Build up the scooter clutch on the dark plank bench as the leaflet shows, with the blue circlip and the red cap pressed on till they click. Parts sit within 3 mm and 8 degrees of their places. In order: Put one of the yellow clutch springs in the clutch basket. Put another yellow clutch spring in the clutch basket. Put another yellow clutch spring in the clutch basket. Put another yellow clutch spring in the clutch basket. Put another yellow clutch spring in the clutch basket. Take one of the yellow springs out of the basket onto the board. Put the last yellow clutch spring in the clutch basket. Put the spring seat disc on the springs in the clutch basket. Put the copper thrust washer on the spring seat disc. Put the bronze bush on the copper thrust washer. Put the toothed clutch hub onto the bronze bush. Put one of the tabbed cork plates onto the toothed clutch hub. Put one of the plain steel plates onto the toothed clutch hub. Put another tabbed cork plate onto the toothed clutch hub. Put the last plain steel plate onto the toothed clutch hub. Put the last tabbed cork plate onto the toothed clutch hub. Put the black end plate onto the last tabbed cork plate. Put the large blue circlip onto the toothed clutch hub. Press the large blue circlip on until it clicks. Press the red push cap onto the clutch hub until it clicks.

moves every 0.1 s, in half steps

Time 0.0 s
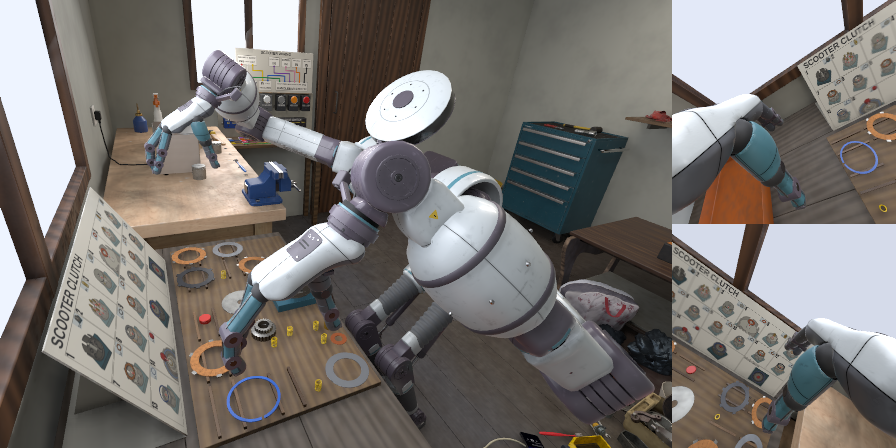C526 R409575477500600500413500451119t521486652i530630654m506630655e429569596 L489588345500600500587500549119t522514652i530370654m506370654e604602349

hold
R500496500 L500496500
R502488499e498500494 L500488500e492498501
R503476501e497494493 L501474502e488492502
R501464502e499484492 L503464501e489482504
R501454502e502472493 L501456502e487474505
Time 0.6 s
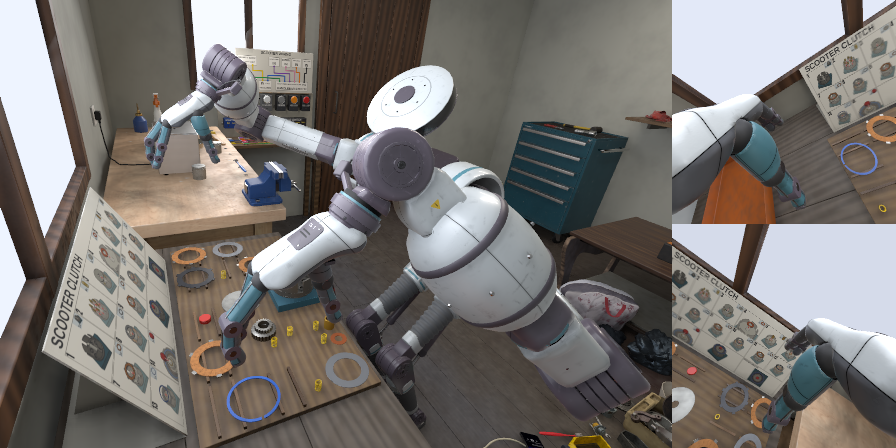C526 R409571477500600500413500451119t521486652i530630654m506630655e429567595 L490583345500600500587500548119t522514652i530370654m506370654e602600350

R503446501e504464492 L500448500e484466504
R502446499501500502500e503462490 L500444500e482466503
R499452498e501466491 L500450500498500501500e484470504
R499456498e502464495 L500456500e491468504
R500460500e504466499 L500462500e495468504
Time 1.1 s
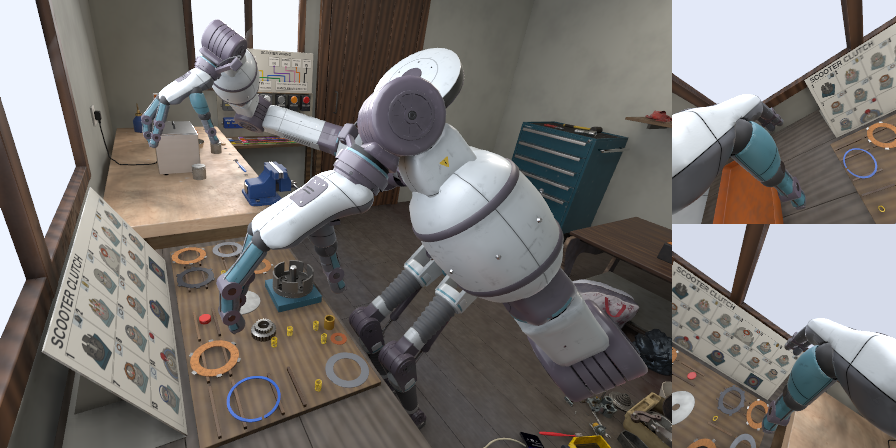C526 R409557477500600500413500451119t521486652i530630654m506630655e430558593 L490570345499600500587501549119t522514652i530370654m506370654e598592351

R501458502e504466499 L500458500e493466503
R500460500e504468499 L500460500e493466503
R498466501e504470499 L500466500e495470504
R500464500e504466500 L500462500e497466503
R500462500e504464500 L500460500e497466503
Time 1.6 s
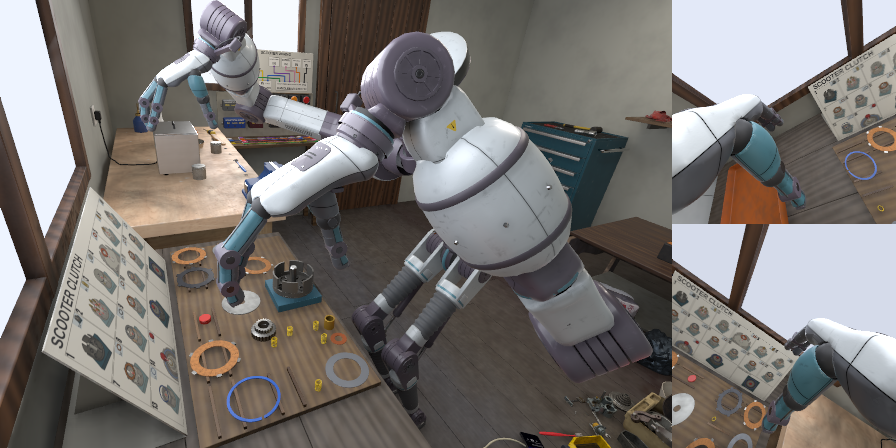C526 R409548478500600500413500451119t521486652i530630654m506630655e431549592 L490560345499600500587501549119t522514652i530370654m506370654e596583352

R502460499e504464499 L501462502e495466504
R500454500e504460499 L501456502e493462505
R500450500e506454500 L500450500e495456504
R500456500e505458502 L500454500e497458503
R500460500e504462500 L500460500e497464503
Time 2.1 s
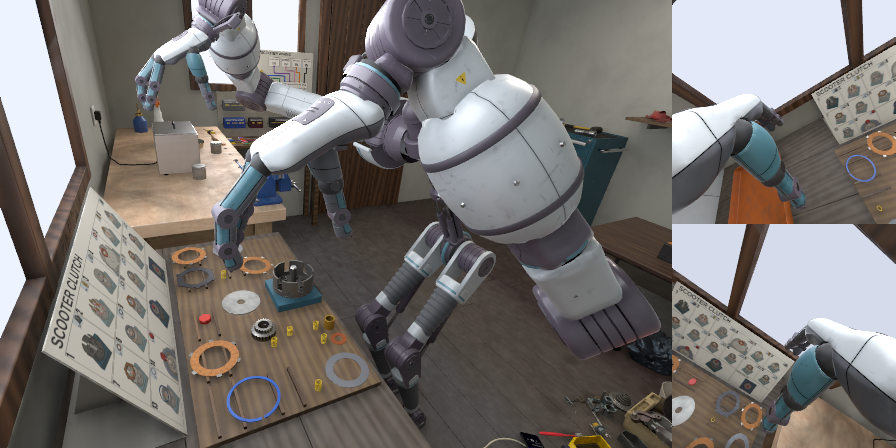C526 R409536478500600500413500451119t521486652i530630654m506630655e432538592 L490549345499600500587501548119t522514652i530370654m506370654e595573352

R500462500498500501500e504466500 L500462500e498466505
R500456500e507460502 L500458500e498462505
R500458500e507458502 L500458500e498462507
R500458500e509454501 L500456500e498460507
R500460500e509454501 L498458501e499458509
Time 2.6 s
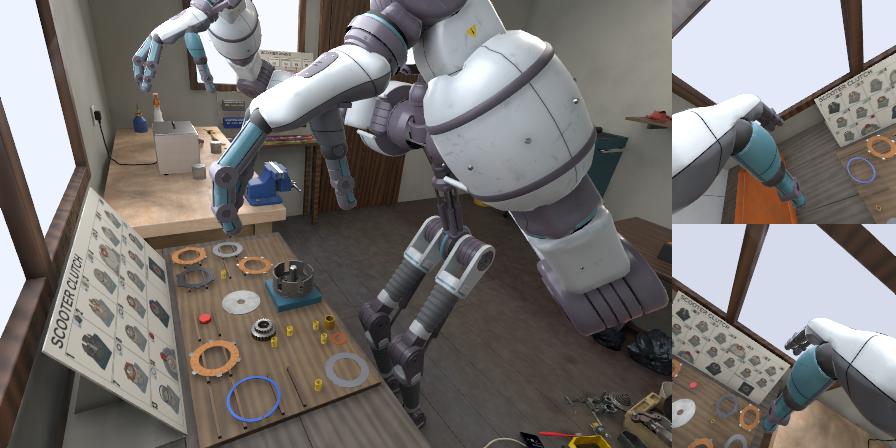C526 R410526477499600499413499451119t521486652i530630654m506630655e433528592 L490538345499600500587501548119t522514652i530370654m506370654e594564354

R498466501502500499500e510456505 L497466499e505460509
R497480499e510468503 L497482499e505472509
R497494497e505486502 Le498490507
R497504497 L497504499501500497500
R497504499
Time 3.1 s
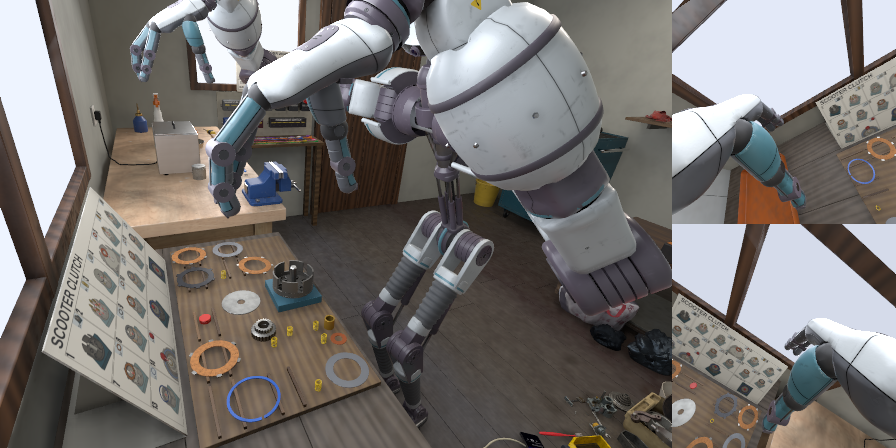C526 R409522477500600500413500451119t521486652i530630654m506630655e435522592 L490535345500600500587500549119t522514652i530370654m506370654e595559356

L499498498500500500500
hold
hold
L503496501 B496501502
B485502506
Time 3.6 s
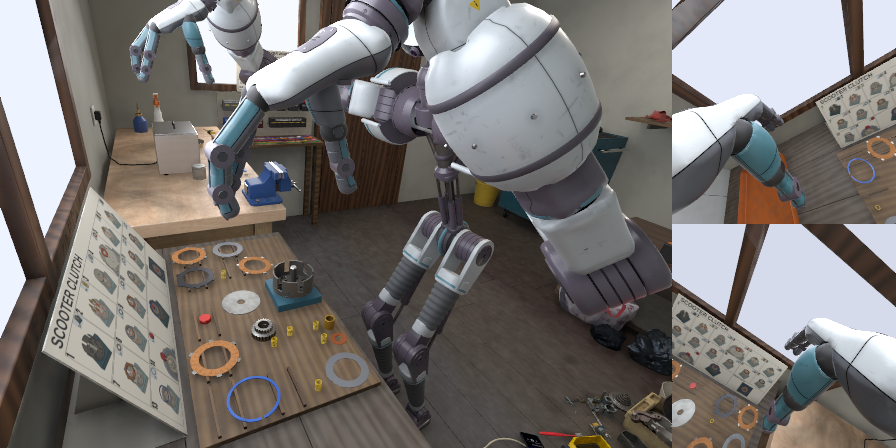C526 R409522477500600500413500451119t521486652i530630654m506630655e435522592 L490535345500600500587500549119t522514652i530370654m506370654e595559356

B471504512
R511492502500500500500 B462505516
B465505515
B478503509
hold
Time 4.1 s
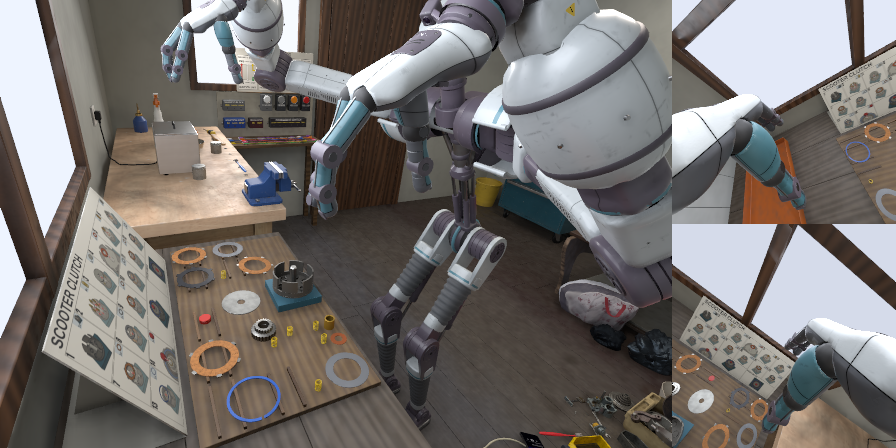C526 R427520475500600500415500447119t521486652i530630654m506630655e446522591 L513533347499600500585501552119t522514652i530370654m506370654e616558362

hold
hold
hold
hold
hold
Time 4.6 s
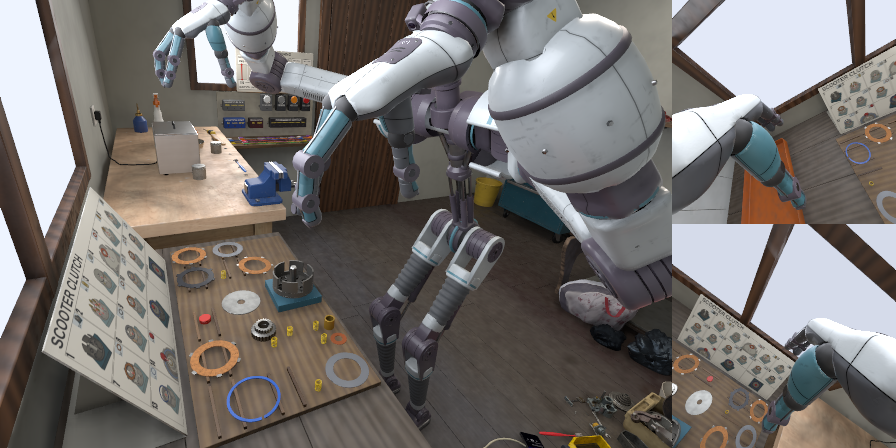C526 R424522475501600500415501447119t521486652i530630654m506630655e446522591 L510535346500600500585500552119t522514652i530370654m506370654e615559362

R508496504
hold
hold
hold
hold
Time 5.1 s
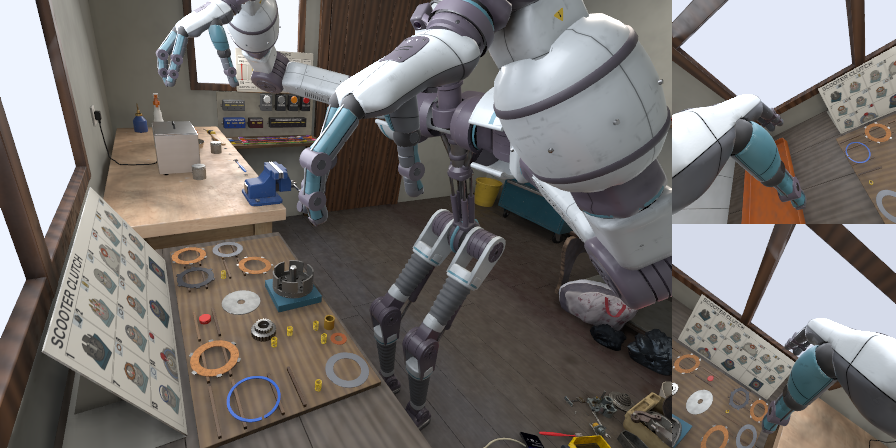C526 R424522475500600500415500447119t521486652i530630654m506630655e446522591 L511535346500600500585500552119t522514652i530370654m506370654e616559362

R507496502i498500500m500488500 L507496502
Ri495500500m500458491
Ri493500499m501433464
Ri494500499m503442446
Rm501470456
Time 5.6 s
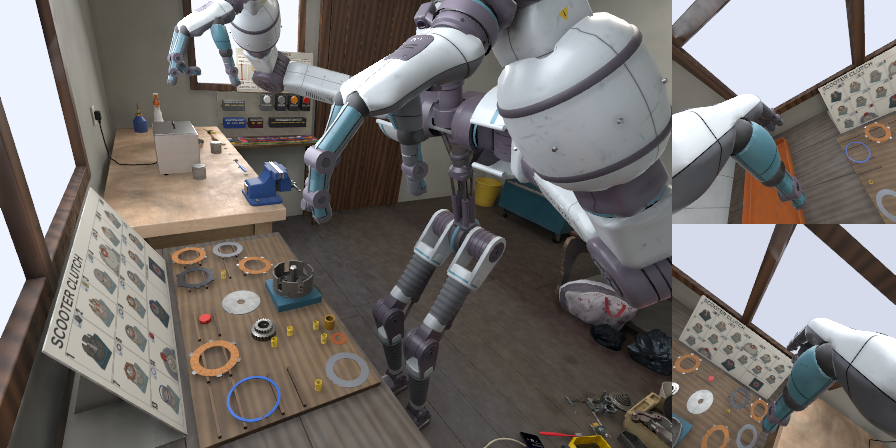C526 R425522475500600500415500447089t521486652i524629653m507562620e446522591 L511534346500600500585500552119t522514652i530370654m506370654e616559362

Rm501492475
Rm501499489
hold
hold
Li499500500m500506500
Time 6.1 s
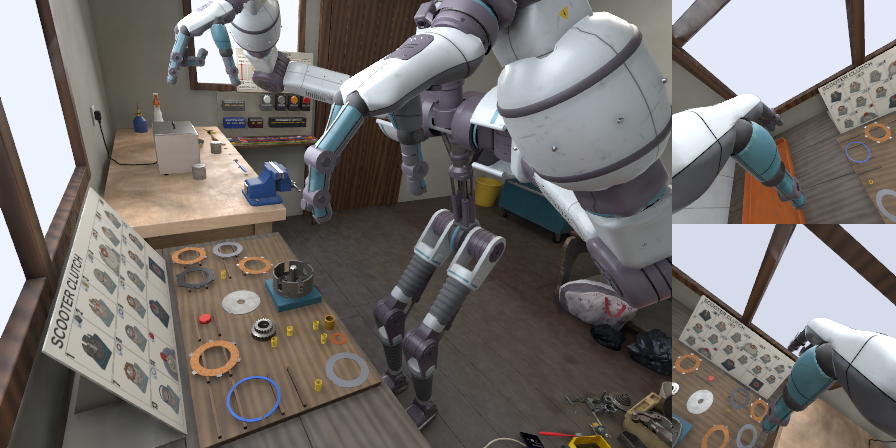C526 R425522475500600500415500447085t521486652i522629653m509555593e446522591 L512534347500600500585500552119t522514652i530370654m506370654e616559362

Li496500500m500535495
L500500500i494500499m501564471
Li493500499m502562449
Lm503536448
hold
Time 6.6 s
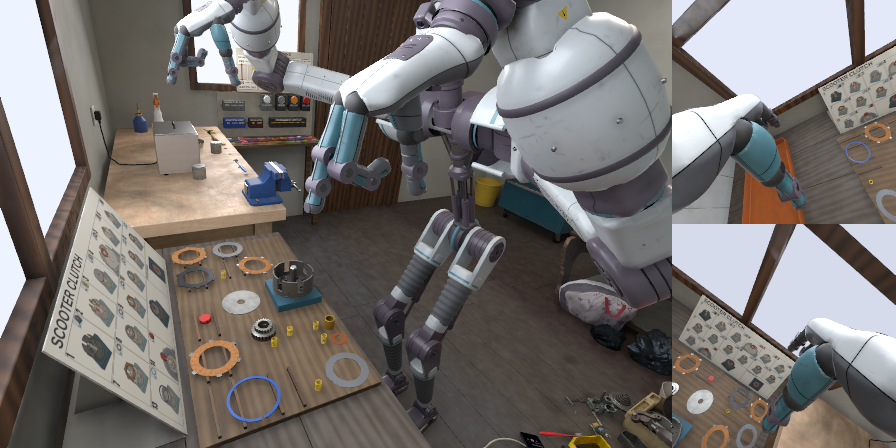C526 R425522475500600500415500447085t521486652i522629653m509555593e446522591 L512534346500600500585500552088t522514652i523371653m507440614e616559362

Lm501503488
Lm500501496
hold
hold
R510516492501498502500t500503501i500490502 Lt500497501i500510502
R520536480503496503500t500506501i500486502 Lt500494501i500514502
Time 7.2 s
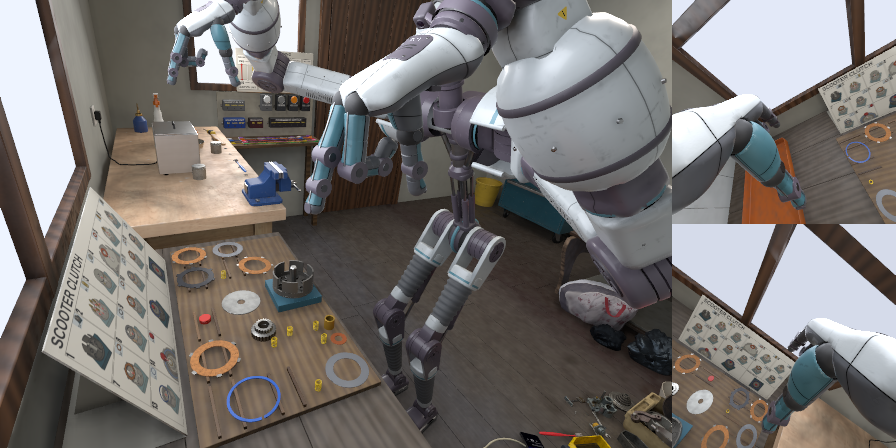C526 R426523475500600500415500447084t521487652i522627653m509555593e446522591 L511534347500600500585500552084t522513652i521373653m509446593e616559362

R531562469504494505500t500509501i500485501 Lt500491501i500515501
R538572460505494507500t500510500i500489500 Lt500490500i500511500
R545584455505494507500t500510500i500490500 Lt500490500i500510500
R548586452505492509500t500510500i500490500 Lt500490500i500510500
R547588455505492509500t500511500i500489500 Lt500489500i500511500
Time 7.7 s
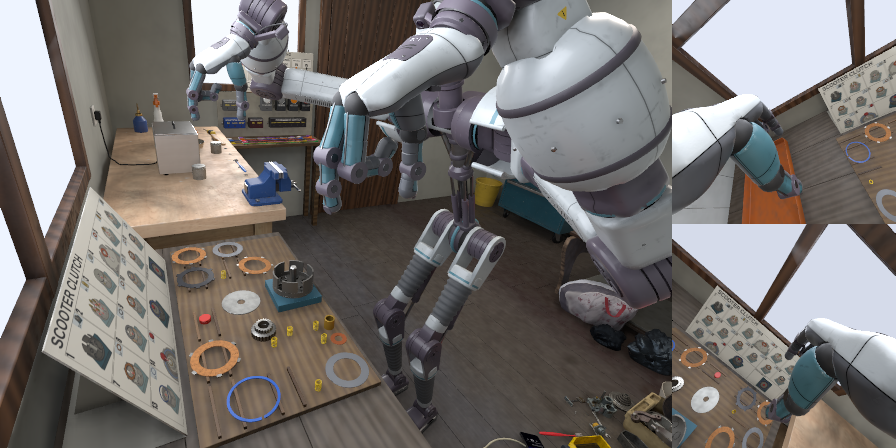C526 R434539466495600504418498443060t522501653i522607654m509555593e445529586 L511534346500600500585500552060t522499653i522393654m509446593e616559362

R547588455507492506500t500511500i500489500 Lt500489500i500511500
R547588455507492506500t500511500i500489500 Lt499489500i500511500
R546588453505492507500t500511500i501489500 Lt500489500i501511500
R546588453505492509500t500511500i501489500 Lt500489500i501511500
R549590454505492509500t500510500i501489500 Lt500490500i501511500
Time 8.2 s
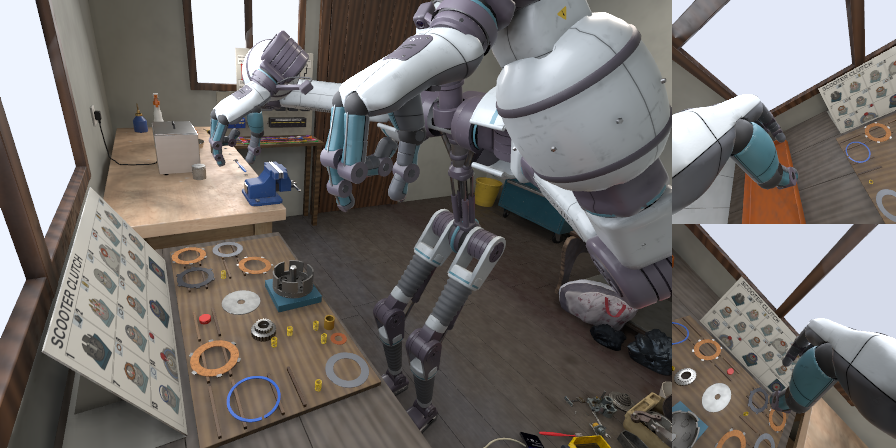C526 R447564454487599509423495436032t522519653i523588654m509555593e443537575 L511534346500600500585500552032t522481653i522412654m509446593e616559362

R547588455505492509500t500510500i500496500 Lt500490500i500504500
R547588455505492507500t500510500i500496500 Lt500490500i500504500
R547588455505492507500t500510500i500497500 Lt500490500i500503500
R547590455505492507500t500502499i500496499 Lt500498499i500504499
R547588455505492509500t501512497i503484496m500500497 Lt501488497i502516496m500500497
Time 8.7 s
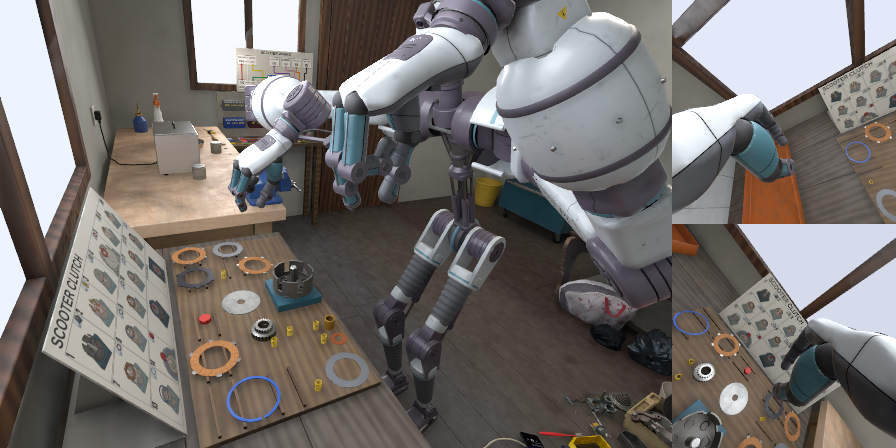C526 R459586442479597512428493431014t522533653i523580654m509555593e444546561 L511534346500600500585500552014t521467653i523420654m509446593e616559362

R547588455505492509500t500501500i500500501m499500500 Lt500499500i500501500m500500501
R547588455505492509500t499501501m500500501 Lt500499501m500500501
R547590455505492507500t499501501i499502501 Lt500500501i500498501m500500501
R547588455505492507500t499500501i499503500 Lt501485496i502514496m500500497
R547588455505492507500 Lt500499500i500498500m499500500
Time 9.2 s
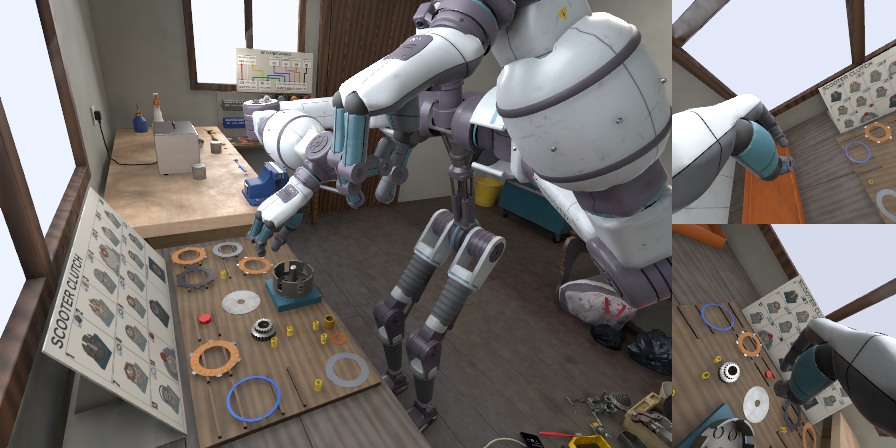C526 R470606432473595515433492426008t521537653i524577655m509555593e447556544 L512534346500600500585500552008t522463653i524424654m509446593e616559362

R547588455505490509500t500499500 Li499493502m500500501
R547586455505490509500i500501500 Lt499508502
R545580460505492507500e524514433
R538570464502494506500e522500440
R526552473502496506500
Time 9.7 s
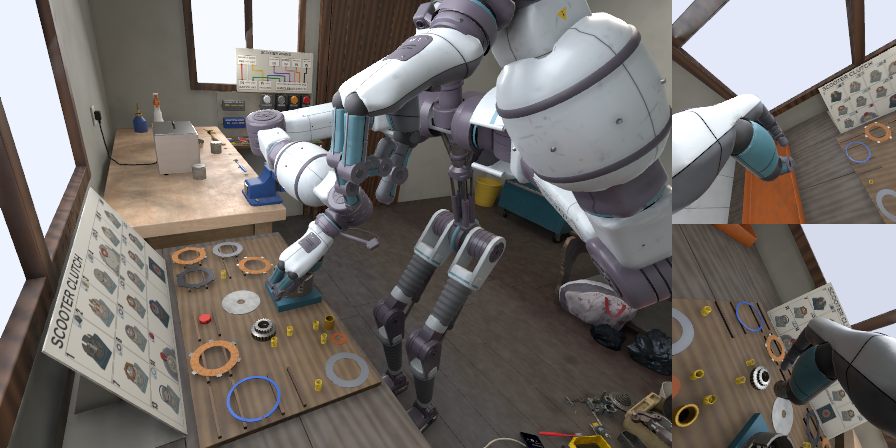C526 R481628421465592518439492421011t521536653i523580655m509555593e453562527 L511534346500600500585500552010t521464653i523421655m509446593e616559362

R519536482
R510518492500498500500
hold
hold
hold
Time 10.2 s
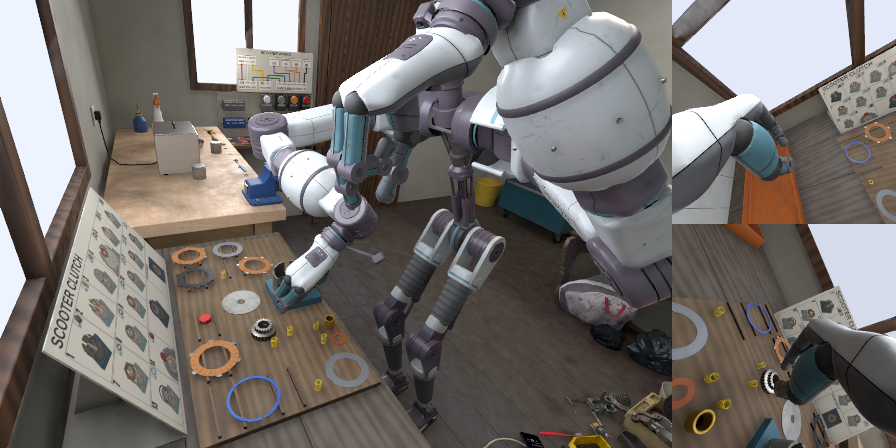C526 R485634418463591518440492420011t521536653i523580655m509555593e455563524 L511534347500600500585500552010t521464653i523421655m509446593e616558362

R500500500
hold
hold
hold
R503522501
R505546502
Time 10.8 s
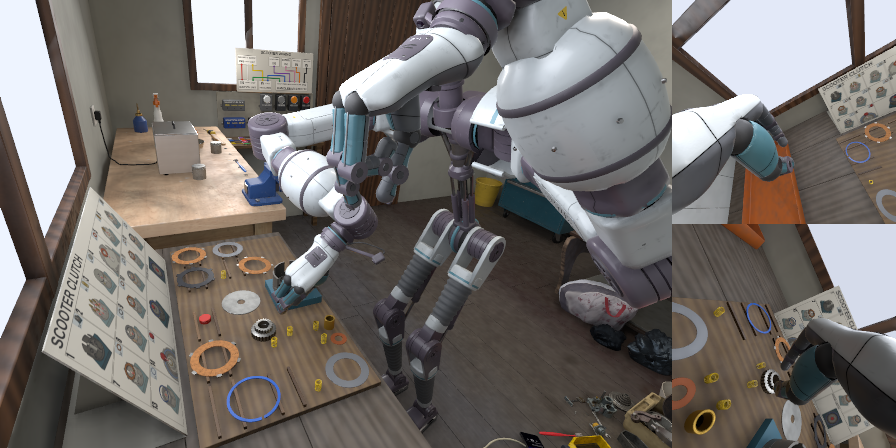C526 R485635418463591518440491420011t521536653i523580655m509555593e455564524 L511534347500600500585500552010t521464653i523421655m509446593e616558362

R506570504
R503574501
R501564502
R503544501
R500520500
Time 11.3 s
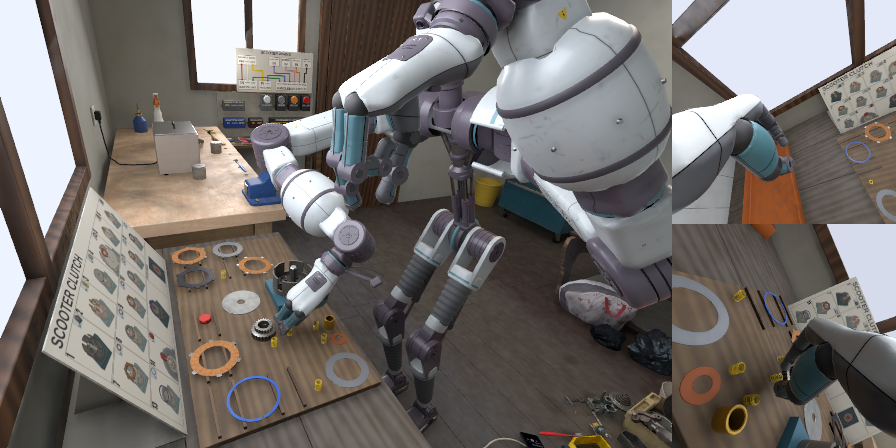C526 R486650418463591518440492420011t521536653i523580655m509555593e458571523 L511534346500600500585500552010t521464653i523421655m509446593e616558362

hold
hold
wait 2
R500502500
R500506500
R500510500
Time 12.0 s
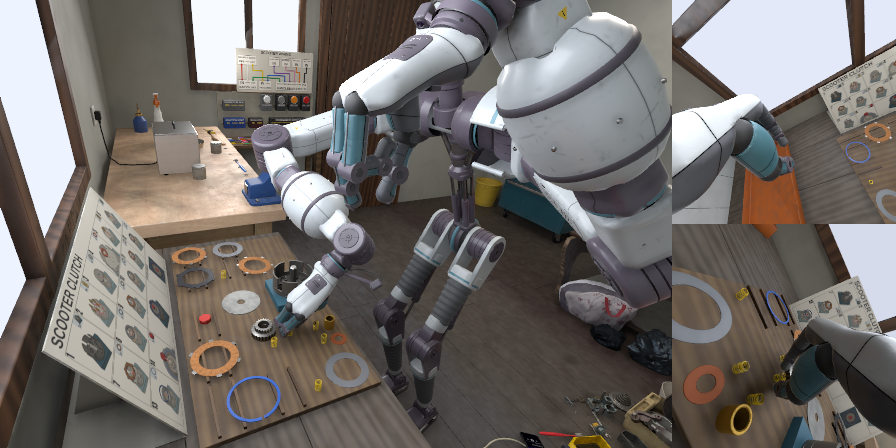C526 R486652418463591518440492420011t521536653i523580655m509555593e458572523 L511534346500600500585500552010t521464653i523421655m509446593e616558362

R500510500
R500512500
R500500500
hold
hold
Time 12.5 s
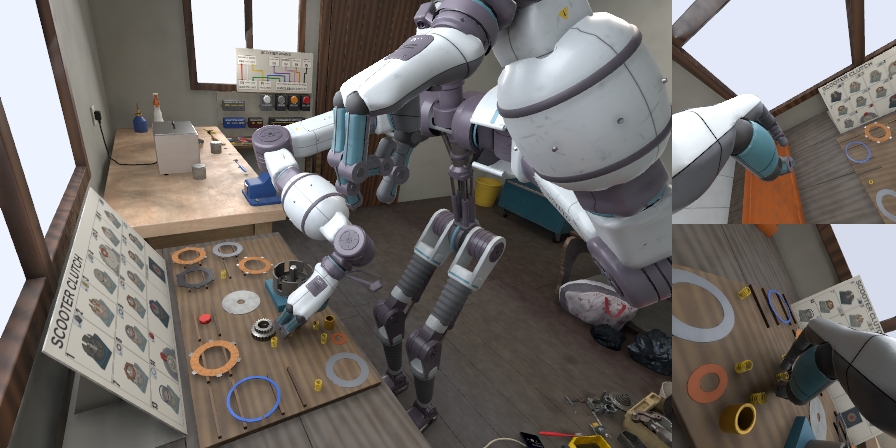C526 R486653418463591518440492420010t521536653i523580655m509555593e458573523 L512534346500600500585500552010t521464653i523421655m509446593e616558362

hold
hold
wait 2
R496498501
R495496504t500501500i500499500
Rt500504500i500496500
